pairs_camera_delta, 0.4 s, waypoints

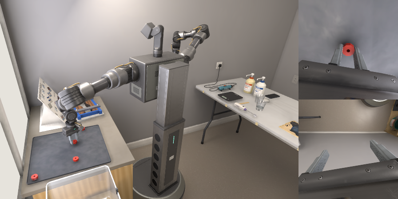R 248 -334 1935, -4 89 45, -78 26 -57, 110. L -493 273 1293, -4 89 45, -67 32 -68, 29. Base. Camera 869, 4 -89 -45

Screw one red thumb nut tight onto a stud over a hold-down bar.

R: position x=+0 y=+0 z=+0 | L: position x=+1 y=-36 z=-18 rotation rx=+0.2 ry=-0.3 rz=+0.0 grip=-28 | base forward=-1 left=+0 turn_left=+0.0
